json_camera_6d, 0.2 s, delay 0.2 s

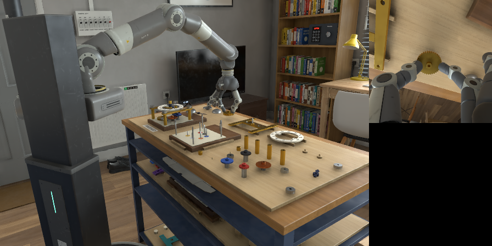R 229 -76 1522, 5 95 30, -75 -16 64, 32, tips 0 -29 176, 30 108 169, 0 27 178, -30 108 169. Base. Camera 461, -5 -95 -30
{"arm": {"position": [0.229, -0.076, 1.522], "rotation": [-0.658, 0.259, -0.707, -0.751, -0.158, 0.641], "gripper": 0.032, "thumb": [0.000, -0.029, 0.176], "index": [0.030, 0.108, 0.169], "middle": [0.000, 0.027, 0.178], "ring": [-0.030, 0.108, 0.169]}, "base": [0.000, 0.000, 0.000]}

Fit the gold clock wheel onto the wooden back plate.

{"arm": {"position": [0.178, -0.116, 1.442], "rotation": [-0.789, 0.217, -0.574, -0.612, -0.207, 0.763], "gripper": 0.018, "thumb": [0.000, -0.013, 0.170], "index": [0.030, 0.098, 0.176], "middle": [0.000, 0.004, 0.170], "ring": [-0.030, 0.096, 0.176]}, "base": [0.000, 0.000, 0.000]}
